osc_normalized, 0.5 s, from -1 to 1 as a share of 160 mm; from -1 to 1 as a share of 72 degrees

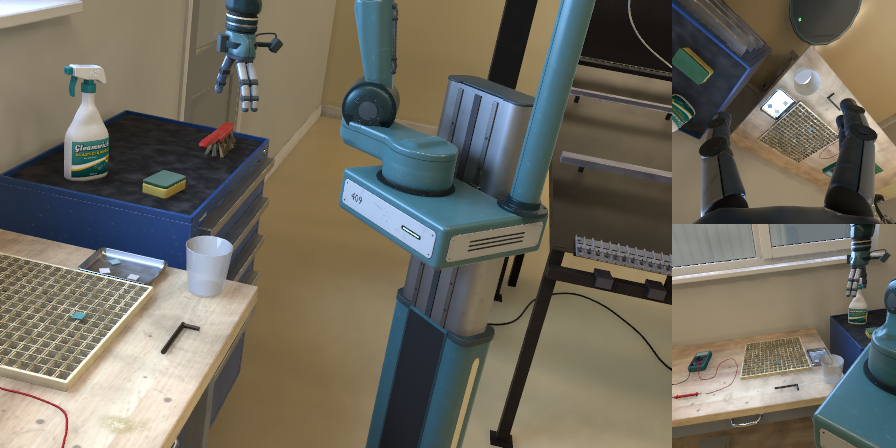R 270 -324 374, 0 0 -100, 0 100 0, 106, tips 0 -63 122, 10 62 123, -10 62 123. Camera 983 936 738, -58 -72 -38, -81 57 15

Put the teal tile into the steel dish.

[0.079, 0.038, -0.065, -0.006, -0.007, -0.108, -0.68, 0.000, 0.076, 0.000, 0.000, -0.076, 0.000, 0.000, -0.076, 0.000]
